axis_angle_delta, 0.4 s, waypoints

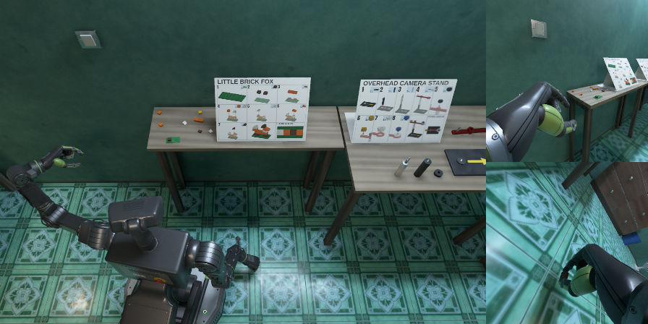R 241 -376 62, -22 -4 -97, 19 -98 0, 3, tips 15 34 124, 16 60 125, 6 45 63, -10 43 56, -22 42 51. L 301 392 905, 33 -71 -62, -88 1 -47, 16, tips 15 -25 125, 15 -69 126, 6 -43 74, -10 -40 66, -21 -39 59. Base. Camera -354 -431 2108, 54 10 -84, 19 -98 0

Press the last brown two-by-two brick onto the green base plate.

right position: 0.0 0.0 10.5; gripper: 0.0; thumb: 0.1 1.1 -0.3; index: 0.2 -1.1 -0.3; middle: 0.0 0.0 0.0; ring: 0.0 0.0 0.0; little: 0.0 0.0 0.0
left position: 0.0 0.0 10.5; thumb: 0.0 0.0 0.0; index: 0.0 -0.1 0.1; middle: 0.0 0.0 0.0; ring: 0.0 -0.1 0.0; little: 0.0 0.0 0.0
base: 0.0 0.0 0.0
